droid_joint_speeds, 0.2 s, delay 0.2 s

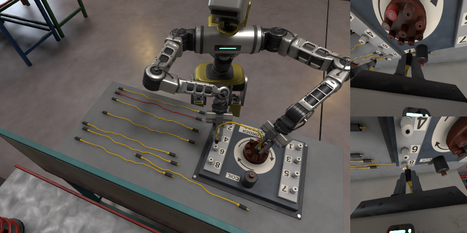R joints 96 20 -109 117 47 -83 109, 460 -40 157, 65 -4 -76, 6 100 1, 15. L joints 93 51 -101 101 97 -49 -11, 511 138 168, 28 -46 -84, 85 52 0, 15. Torso joints 446. Base. Camera 985 -141 1033, -59 -9 -80, -7 100 -5

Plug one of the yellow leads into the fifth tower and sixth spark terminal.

[0.00, 0.00, 0.00, 0.00, 0.00, 0.00, 0.00, 1.00, 0.00, 0.00, 0.00, 0.00, 0.00, 0.00, 0.00, 1.00, 0.000, 0.000, 0.000, 0.00]
